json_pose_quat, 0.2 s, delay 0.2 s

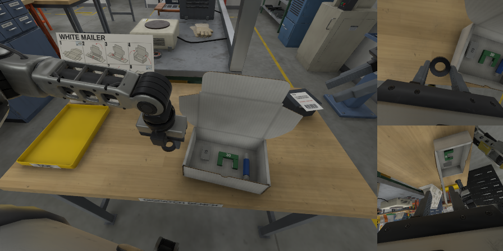R 487 -224 1090, -2 71 -71, -100 -3 0, 41. L 354 149 922, 18 2 -98, 8 -100 -1, 47. Base. Head 16 49. Camera 115 21 1300, 64 18 -75, 27 -96 0
{"right": {"position": [0.487, -0.224, 1.090], "rotation": [0.266, -0.663, 0.643, 0.275], "gripper": 0.041}, "left": {"position": [0.354, 0.149, 0.922], "rotation": [0.006, -0.995, -0.040, -0.089], "gripper": 0.047}, "base": [0.000, 0.000, 0.000], "head": [0.271, 0.850]}

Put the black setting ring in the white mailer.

{"left": {"position": [0.355, 0.046, 0.889], "rotation": [0.001, -0.996, -0.015, -0.087], "gripper": 0.037}}
